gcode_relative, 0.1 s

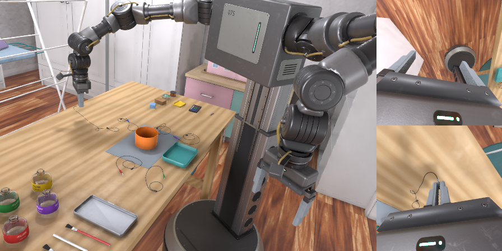R 538 -535 84, 1 0 -100, -10 -99 -1, 6. L 414 478 250, 0 0 -100, 0 -100 0, 110. Base. Camera 931 735 693, -57 -68 -46, -80 59 13

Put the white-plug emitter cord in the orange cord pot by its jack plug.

T1 G91 G1 X-6.9 Y6.4 Z29.0 A1.8 B-1.0 C-0.1 S0.0
